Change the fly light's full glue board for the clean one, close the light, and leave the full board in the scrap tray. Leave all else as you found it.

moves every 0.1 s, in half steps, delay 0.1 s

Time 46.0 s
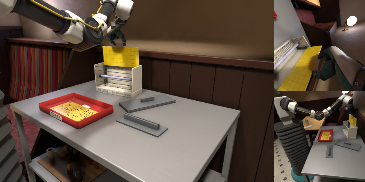C519 R475523522526584547413500549030t514514624i515576626m506544568r490541561l478540555e454506421

R499506496
hold
hold
hold
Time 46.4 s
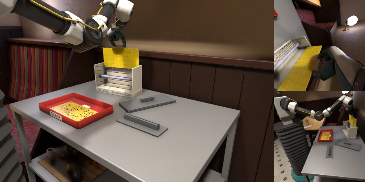C519 R475525522526584547413500549030t514514624i515576626m506544568r490541561l478540555e454506421

R498516498t501505500
R500540498502500502500
R500570498
R500580498
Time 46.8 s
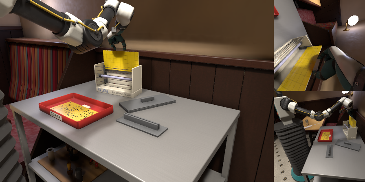C519 R475531522525584548413499549030t515514624i515576626m506544568r490541561l478540555e454508420

R497588495
R496580497
R496560497
R496538497t500504500i500497499
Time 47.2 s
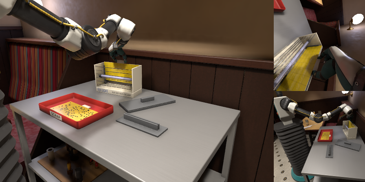C519 R475548522525584548413499549030t515514624i515576626m506544568r490541561l478540555e453512418

R497516495t500501500i500499500
R497504495t500499500i500501500
R498496498t500497500i500503500
Rt500495500i500505500
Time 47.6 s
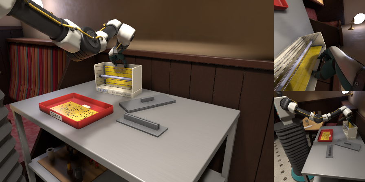C519 R475552522525584548413499549032t515513624i515577626m506544568r490541561l478540555e452513418

Rt500492500i500510500m500500503r500500502l500500502
Rt500496500i500507500m500500504r500499503
Rt500499500m500500505l500500503
Rr500500502
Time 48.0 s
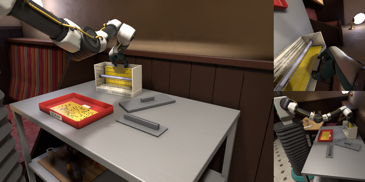C519 R475552522525584548413499549042t515507624i515586626m506544571r491540563l478540556e452513418

Rm500500502r500500502
Rl500499501
Rm500500501r500500502
Rl501499502
hold
R497490495
R496478497
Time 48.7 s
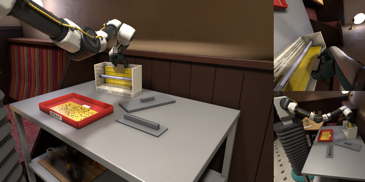C519 R475552522525584548413499549041t515508624i515586626m506544574r491540566l479539560e452513418

R498462498
R498448498
R499448496
R497458495
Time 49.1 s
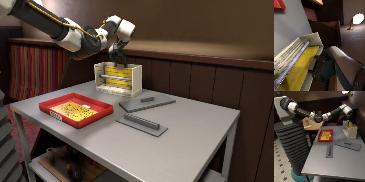C519 R475546522525584548413499549041t515508624i515586626m506544574r491540566l479539560e453512418

R496474497
R496486499
hold
hold
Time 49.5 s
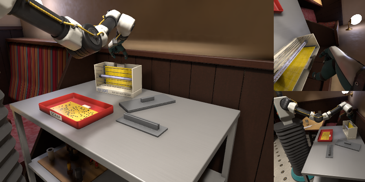C519 R475541522525584548413499549041t515508624i515586626m506544574r491540566l479539560e453511418

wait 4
Ri501501500m500500501
Rt500495501i502506501m499501512
Rt500488500i505513500m498513534
Rt500483499i506516499m499544547
